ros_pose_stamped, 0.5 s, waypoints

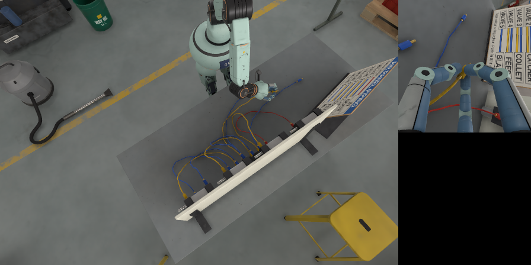R 451 16 970, 20 79 -57, 93 3 37, 8, tips 0 -13 145, 7 3 144, -12 9 146. Base. Camera 835 -601 2083, -35 14 -93, 55 83 -8
pose: {position: {x: 0.4506, y: 0.0161, z: 0.9704}, orientation: {x: -0.555, y: -0.693, z: -0.419, w: 0.193}}
gripper: {position: 0.0084}
thumb: {thumb_x: 0.0000, thumb_y: -0.0134, thumb_z: 0.1451}
index: {index_x: 0.0074, index_y: 0.0033, index_z: 0.1435}
middle: {middle_x: -0.0120, middle_y: 0.0090, middle_z: 0.1458}
base: {forward: 0.0000, left: 0.0000, turn_left: 0.000}

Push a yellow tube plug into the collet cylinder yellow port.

pose: {position: {x: 0.4895, y: -0.0246, z: 1.0597}, orientation: {x: -0.734, y: -0.483, z: -0.460, w: 0.127}}
gripper: {position: 0.0000}
thumb: {thumb_x: 0.0000, thumb_y: -0.0103, thumb_z: 0.1436}
index: {index_x: 0.0048, index_y: 0.0025, index_z: 0.1423}
middle: {middle_x: -0.0067, middle_y: 0.0036, middle_z: 0.1426}
